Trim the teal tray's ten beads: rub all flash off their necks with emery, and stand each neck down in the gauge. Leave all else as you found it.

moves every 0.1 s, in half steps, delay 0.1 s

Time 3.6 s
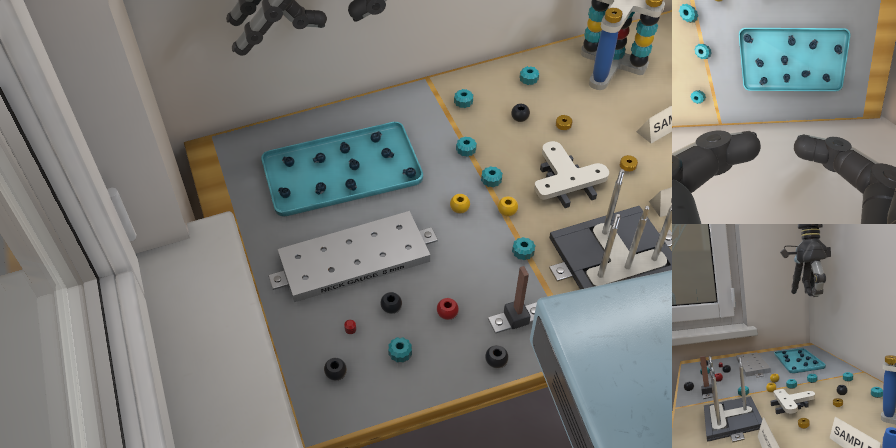C551 R490675477500600500402500481027t500468657i530624658m500518660r470624658e562547408

Rt500507501
hold
Rt500505500
Rt500505500
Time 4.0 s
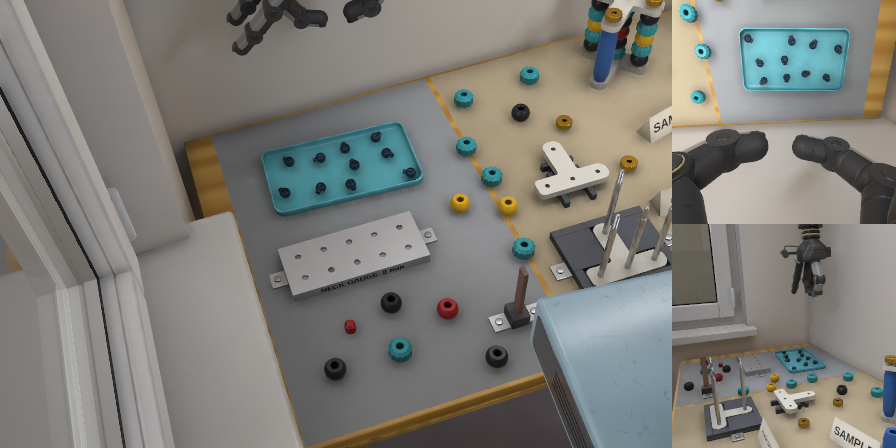C551 R490675477500600500402500481020t500475658i530624658m500517660r470624658e562547408

Rt500500499m500499500
Rt500502499i500499501m500496499r500499501
Rt500501500i500501499m500500501r500501499
Rt500501500m500499500
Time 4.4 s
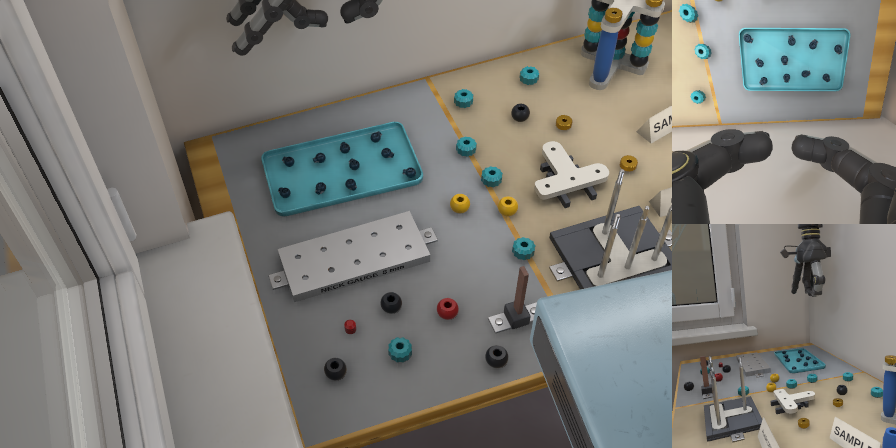C551 R490675477500600500402500481015t500478658i530623658m500516660r470623658e562547408

Rt500502500m500502500
Rt500502500
Ri500502498r500502498
hold
R500500503 B499500500
R500500506 B497500500
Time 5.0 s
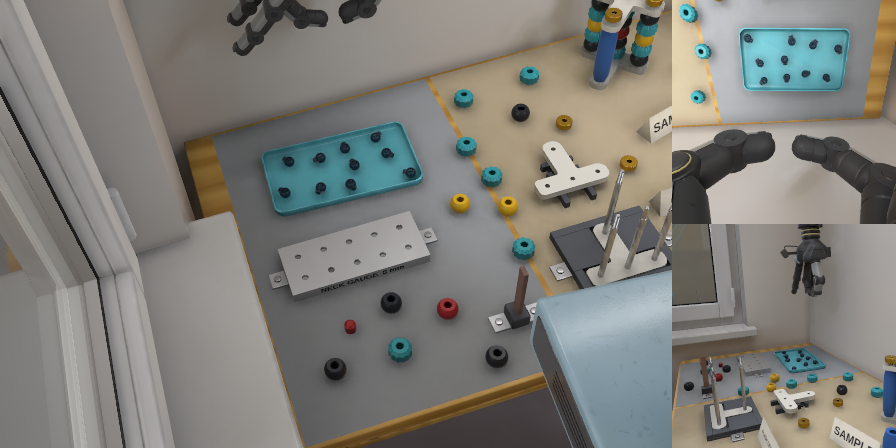C551 R489675477500600500402500481014t500480658i530623659m500517660r470623659e562547408

R500500508 B496500500
R498498510 B495500500
R498500513 B494500500
R496500514 B493500500
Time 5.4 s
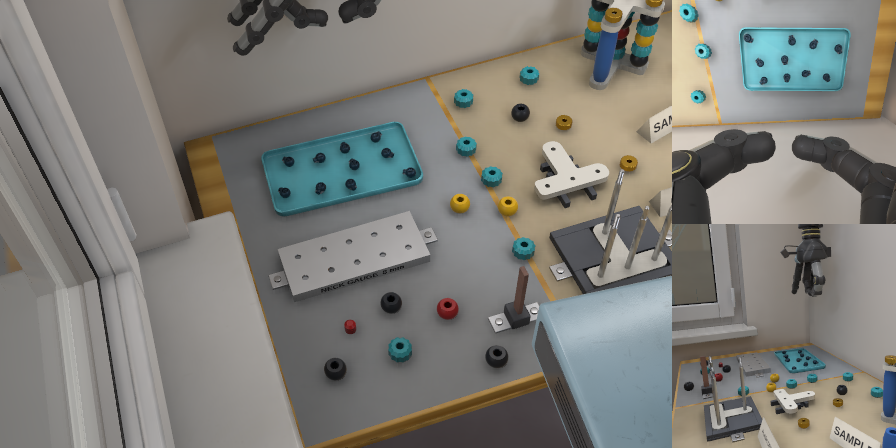C551 R490676477500600500402500481014t500480658i530623659m500517660r470623659e562548407

R496498517 B491500500
R498500518 B490500500
R496500520 B489500500
R496500522 B489500500
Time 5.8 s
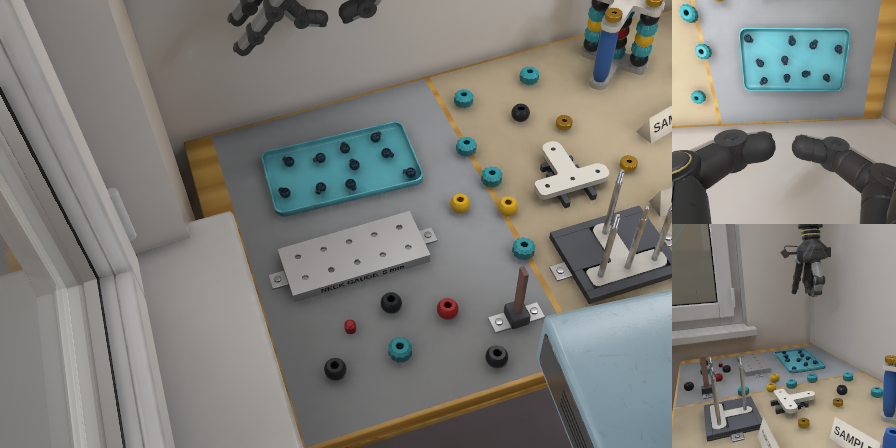C551 R490675477500600500402500481014t500480658i530623659m500517660r470623659e561549406

R496500525 B488500500
R496498525 B487500500
R494498527 B486500500
R494500529 B485500500
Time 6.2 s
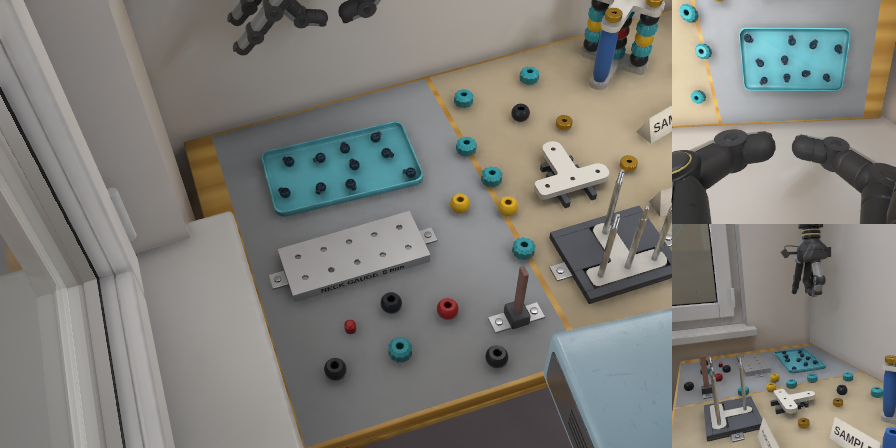C551 R490675477500600500402500481014t500480658i530623659m500517660r470623659e561552404

R496502531 B484500500
R496500531 B484500500
R496498531 B484500500
R494500532 B483500500
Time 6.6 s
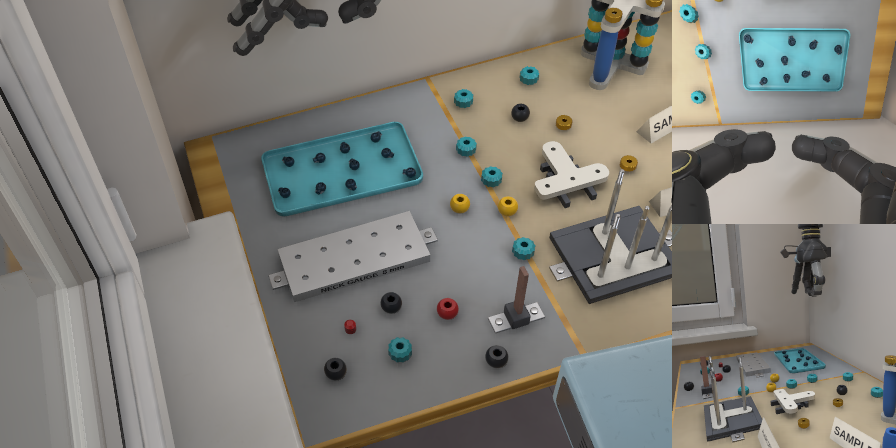C551 R490675477500600500402500481014t500480658i530623659m500517660r470623659e561556401

R494500532 B483500500
R494500532 B483500500
R494500535 B483500500
R494500535 B482500500
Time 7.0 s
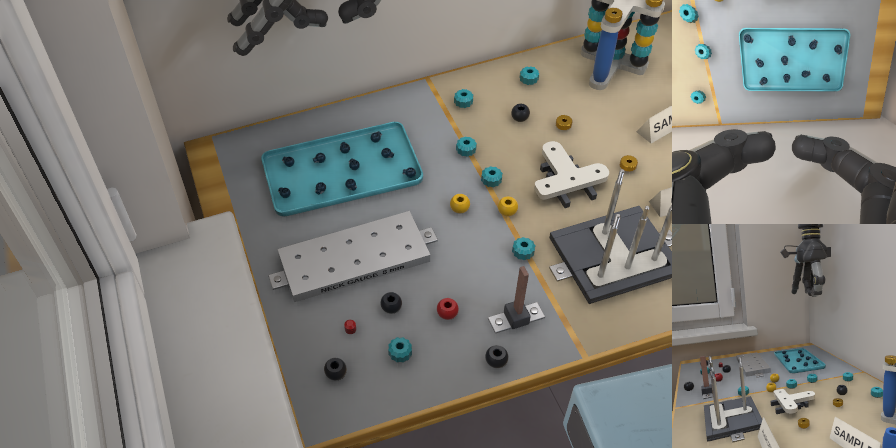C551 R490675477500600500402500481014t500480658i530623659m500517660r470623659e561560398

R494500532 B482500500
R494500532 B483500500
R494500532 B484500500
R494500532 B484500500
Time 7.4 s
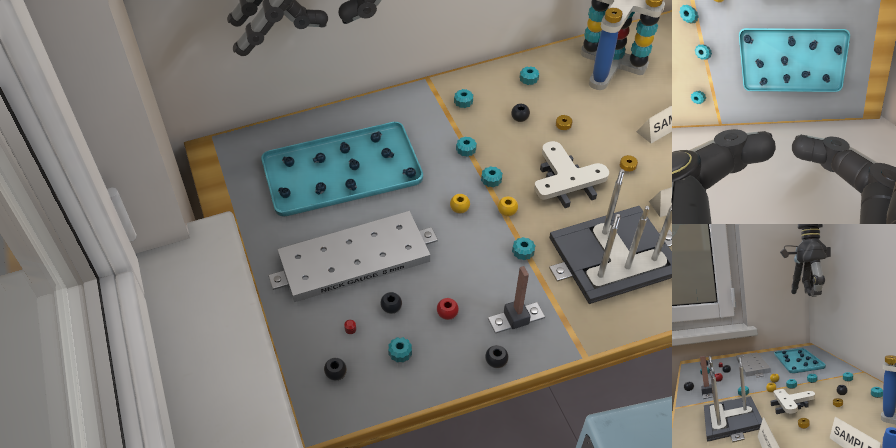C551 R490675476500600500402500481014t500480658i530623659m500517660r470623659e561564396

R494500529 B484500500
R496500528 B485500500
R496500528 B485500500
R496500528 B486500500
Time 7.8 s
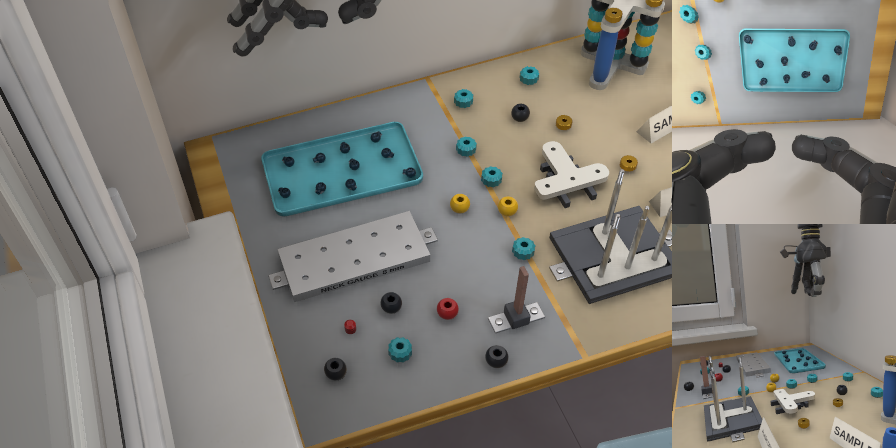C551 R489675476500600500402500481014t500480658i530623659m500517660r470623659e560569392

R496500525 B487500500
R496500525 B488500500
R496502522 B489500500
R498500518 B490500500
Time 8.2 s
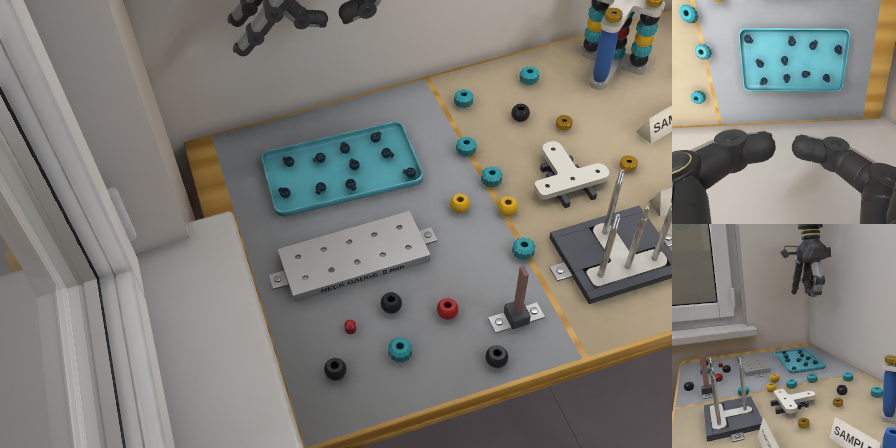C551 R490676476500600500402500481014t500480658i530623659m500517660r470623659e560573391

R496498517 B491500500
R498500515 B492500500
R498500513 B493500500
R499500511 B494500500
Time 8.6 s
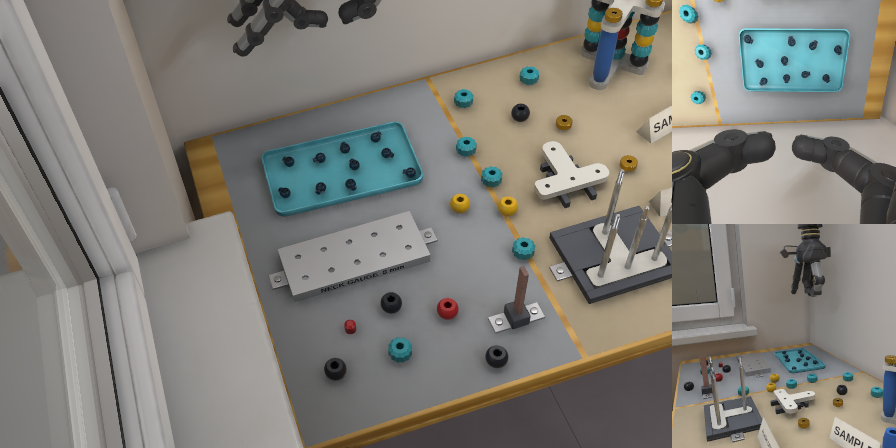C551 R490676476500600500402500481014t500480658i530623659m500517660r470623659e560576389

R500498508 B495500500
R500500506 B497500500
R500502503 B498500500
hold
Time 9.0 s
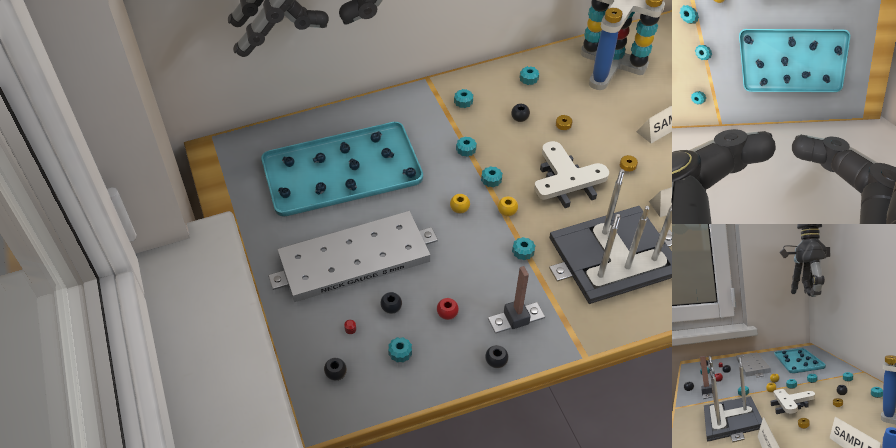C551 R490675476500600500402500481014t500480658i530623659m500517660r470623659e560578388

R500500500
hold
hold
hold
R502516487500498503500
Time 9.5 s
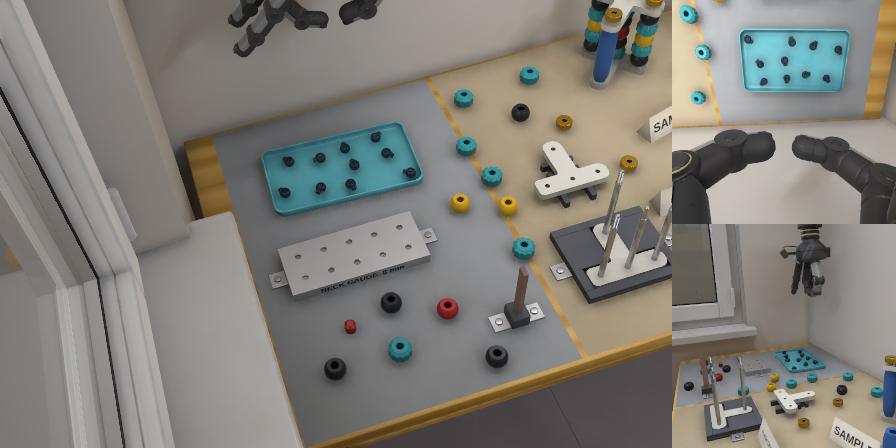C551 R490675476500600500402500481014t500480658i530623659m500517660r470623659e559578388

R503536476500496506500
R505558461497494508500
R505574452497494511500
R509586444497492511500
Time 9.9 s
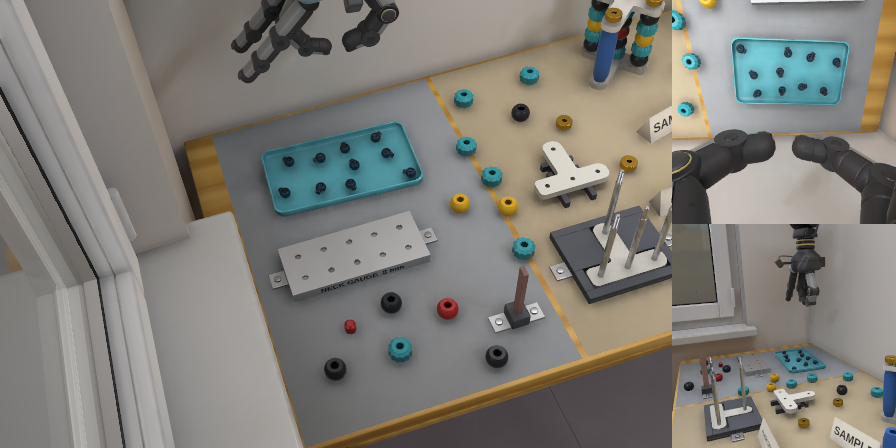C551 R490687469494600499403494478014t500480658i530623659m500517660r470623659e563575387

R509588441496492514500
R506586446495492512500
R506578462497494508500
R502562479
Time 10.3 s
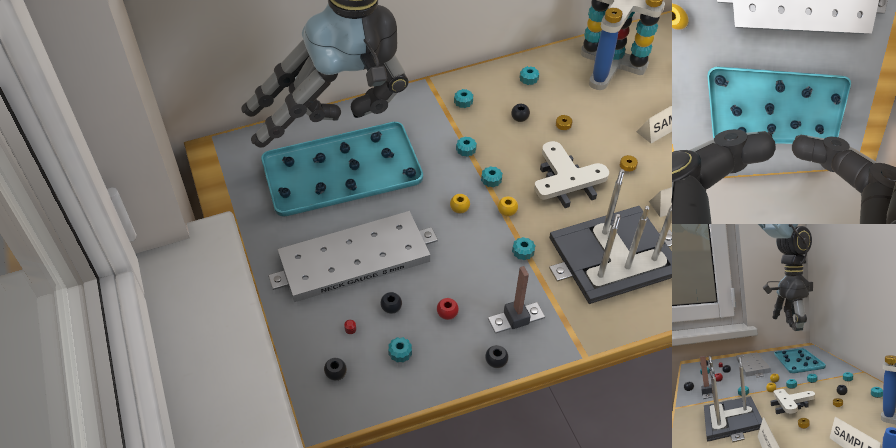C551 R491705458487599496405486473014t500480658i530623659m500517660r470623659e567575390

R502544493500500503500
R501522499
hold
hold
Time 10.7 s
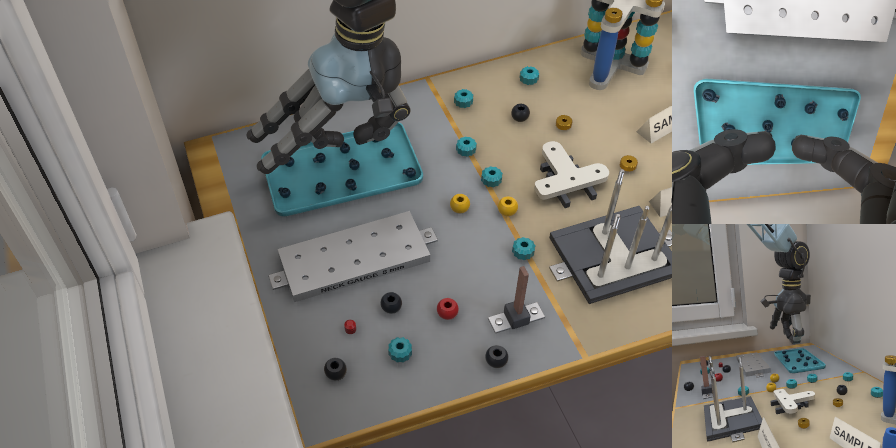C551 R491712457486599496405485473014t500480658i530623659m500517660r470623659e567577391

hold
hold
R500504500
R500516500e499516499
R501528501e499530499
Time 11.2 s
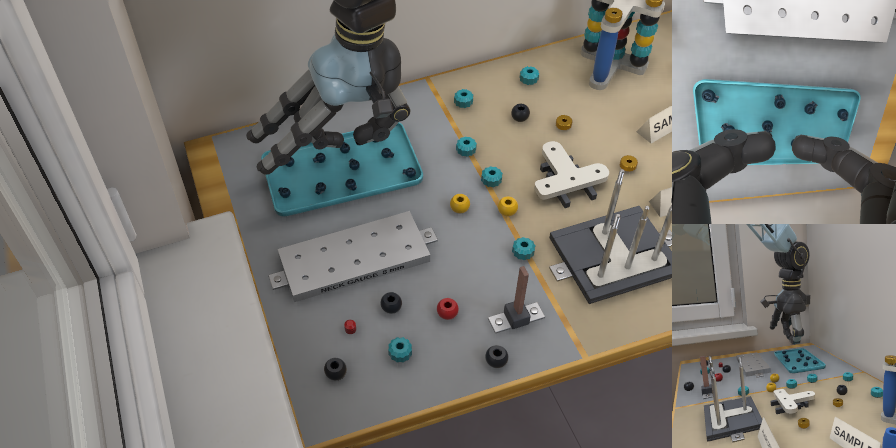C551 R491712457486599496405485473014t500480658i530623659m500517660r470623659e567577391

R500530500e501532499
R500516500e500520500
hold
hold
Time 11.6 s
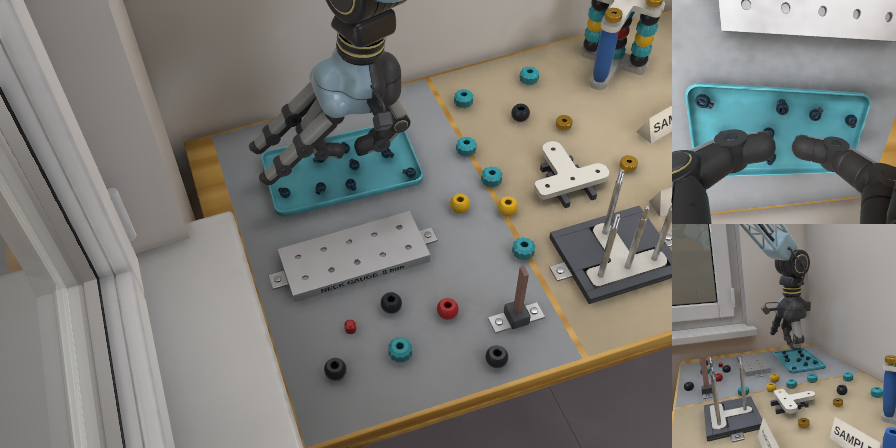C551 R491717457486599496405485473014t500480658i530623659m500517660r470623659e567583391

hold
hold
R499518496
R498536491500498500500
R496542490
